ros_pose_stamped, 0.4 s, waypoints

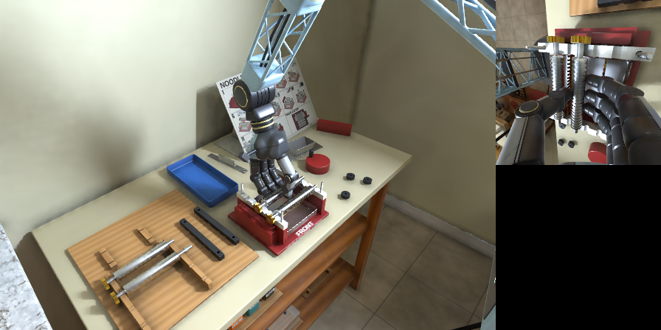R 638 -24 98, -36 8 -93, 91 -17 -37, 21, tips 0 -24 177, 30 21 178, 0 21 179, -30 21 178. Base. Camera 274 586 697, 50 -64 -59, -80 -60 -3
pose: {position: {x: 0.6377, y: -0.0244, z: 0.0985}, orientation: {x: -0.754, y: -0.628, z: 0.116, w: 0.151}}
gripper: {position: 0.0214}
thumb: {thumb_x: 0.0000, thumb_y: -0.0240, thumb_z: 0.1766}
index: {index_x: 0.0303, index_y: 0.0209, index_z: 0.1782}
middle: {middle_x: 0.0000, middle_y: 0.0207, middle_z: 0.1786}
ring: {ring_x: -0.0303, ring_y: 0.0208, ring_z: 0.1780}
base: {forward: 0.0000, left: 0.0000, turn_left: 0.000}

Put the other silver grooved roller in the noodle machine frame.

pose: {position: {x: 0.6372, y: -0.0242, z: 0.1018}, orientation: {x: -0.755, y: -0.628, z: 0.117, w: 0.151}}
gripper: {position: 0.0294}
thumb: {thumb_x: 0.0000, thumb_y: -0.0283, thumb_z: 0.1751}
index: {index_x: 0.0303, index_y: 0.0269, index_z: 0.1782}
middle: {middle_x: 0.0000, middle_y: 0.0276, middle_z: 0.1786}
ring: {ring_x: -0.0303, ring_y: 0.0267, ring_z: 0.1780}
base: {forward: 0.0001, left: 0.0000, turn_left: 0.000}
